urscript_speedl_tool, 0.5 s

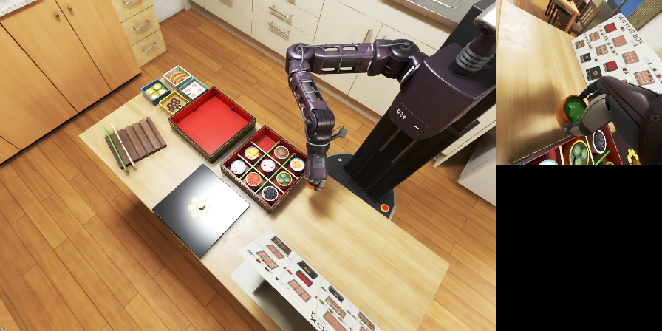R 225 761 346, 0 100 0, 4 0 -100, 33, tips 12 8 104, 13 69 106, 5 38 53, -8 35 48, -18 35 43. Base. Camera 879, 1 89 46, 100 -2 0

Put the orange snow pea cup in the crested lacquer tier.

speedl(in_tool([-0.133, -0.189, -0.040, 0.00, 0.00, 0.00]), a=5)
rq_move(199)
set_thumb([0.000, 0.000, 0.000])
set_index([0.000, 0.000, 0.000])
set_middle([0.000, 0.000, 0.000])
set_ring([0.000, 0.002, -0.002])
set_little([0.000, 0.000, 0.000])
set_base([0.000, 0.000, 0.000])
